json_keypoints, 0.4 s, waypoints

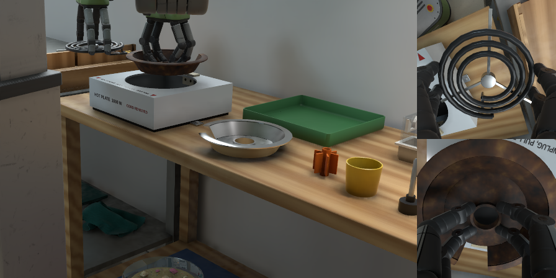R 526 115 119, 1 0 -100, -3 100 0, 27, tips 19 -22 146, 18 21 146, -18 20 146, -18 -23 146. L 533 335 131, 0 0 -100, 61 79 0, 124, tips 19 70 147, 18 -70 146, -18 -71 147, -18 69 147. Base. Camera -589 -649 384, 82 48 -31, 51 -86 4
{"right": {"points": [524.9, 115.4, 239.3, 526.4, 92.0, 119.3, 524.8, 139.0, 119.3], "thumb": [18.7, -22.0, 146.5], "index": [18.4, 21.0, 145.8], "middle": [-18.4, 19.8, 146.0], "ring": [-18.4, -22.5, 145.8]}, "left": {"points": [532.9, 335.2, 250.7, 576.5, 392.5, 130.7, 489.1, 277.9, 130.7], "thumb": [19.3, 70.0, 147.0], "index": [18.4, -70.0, 146.4], "middle": [-18.4, -71.5, 146.7], "ring": [-18.4, 69.2, 146.8]}, "base": [0.0, 0.0, 0.000]}

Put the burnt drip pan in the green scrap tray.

{"right": {"points": [582.1, -35.9, 238.9, 582.8, -52.3, 118.9, 581.7, -20.1, 118.8], "thumb": [18.4, -15.5, 144.7], "index": [18.4, 13.8, 143.6], "middle": [-18.4, 11.4, 143.7], "ring": [-18.4, -15.7, 143.9]}, "left": {"points": [533.3, 334.6, 251.3, 572.4, 386.2, 131.3, 494.0, 283.5, 131.2], "thumb": [16.3, 37.1, 149.9], "index": [21.4, -18.0, 148.4], "middle": [-15.4, -18.5, 148.7], "ring": [-15.4, 17.2, 147.8]}, "base": [0.1, 0.0, 0.000]}
